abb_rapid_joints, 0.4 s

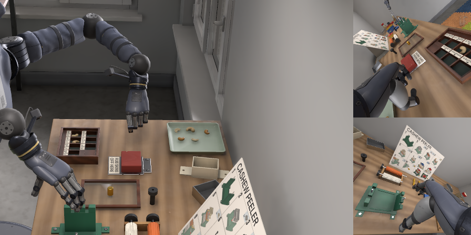R joints 63 70 -27 107 73 -96 25, 503 -403 215, 0 0 -100, 100 0 0, 96, tips 15 -12 123, 21 106 124, 4 106 125, -13 107 122, -28 104 102. L joints 100 58 -104 101 119 -55 -43, 511 194 60, -1 0 -100, -23 97 0, 15, tips 17 -26 106, 17 -68 108, 7 -43 74, -10 -40 66, -22 -39 60. Torso joints 554. Base. Camera 988 -1451 1121, -17 85 -51, 97 23 6
T_ROB_R: MoveAbsJ [63.0,70.3,-26.6,107.4,73.2,-96.0,25.2], vmax, fine, tool0;
T_ROB_R: g_MoveTo 96.0;
T_ROB_R: Set_thumb [15.0,-12.0,123.1];
T_ROB_R: Set_index [21.1,105.6,124.2];
T_ROB_R: Set_middle [4.0,106.3,125.3];
T_ROB_R: Set_ring [-12.5,106.7,121.6];
T_ROB_R: Set_little [-28.1,104.4,102.2];
T_ROB_L: MoveAbsJ [100.3,57.5,-103.6,100.9,119.2,-54.8,-42.9], vmax, fine, tool0;
T_ROB_L: g_MoveTo 14.8;
T_ROB_L: Set_thumb [17.1,-25.9,106.4];
T_ROB_L: Set_index [17.4,-68.2,107.9];
T_ROB_L: Set_middle [6.7,-43.1,73.8];
T_ROB_L: Set_ring [-10.3,-40.0,66.2];
T_ROB_L: Set_little [-21.7,-38.9,59.7];
Set_torso [554.5];
Set_base [0.0,0.0,0.0];

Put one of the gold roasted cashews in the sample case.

T_ROB_R: MoveAbsJ [63.2,70.2,-26.6,107.3,73.2,-96.2,25.2], vmax, fine, tool0;
T_ROB_L: MoveAbsJ [97.1,47.2,-102.0,72.9,125.9,-59.9,-53.7], vmax, fine, tool0;
T_ROB_L: g_MoveTo 15.2;
T_ROB_L: Set_thumb [17.1,-25.3,106.7];
T_ROB_L: Set_index [17.3,-68.9,107.9];
T_ROB_L: Set_ring [-10.3,-40.0,66.3];
T_ROB_L: Set_little [-21.1,-39.0,59.0];
Set_torso [553.3];
